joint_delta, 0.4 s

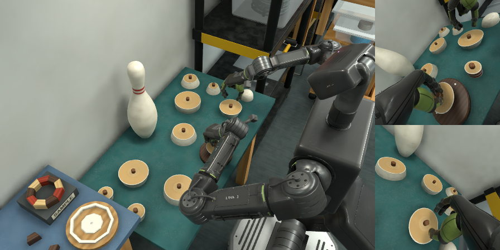R joints 51 74 -58 126 -131 67 -126, 441 -300 88, 0 0 -100, 100 0 0, 40, tips 15 19 124, 24 74 125, 6 74 125, -10 40 67, -22 39 60. L joints 60 19 -77 121 32 -90 64, 392 -38 66, 0 0 -100, -90 43 0, 6, tips 14 -36 124, 22 -57 126, 5 -57 125, -10 -43 56, -22 -42 51. Torso joints 282. Base. Camera 78 777 1128, 32 -59 -74, -88 -47 -1

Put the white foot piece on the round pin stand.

R500500500500500500500483t501517496i499492499m500493498r500501497l501500497 L500501501499501501498507t500505500i501496500m500495500r500500500l501500501 B500500500
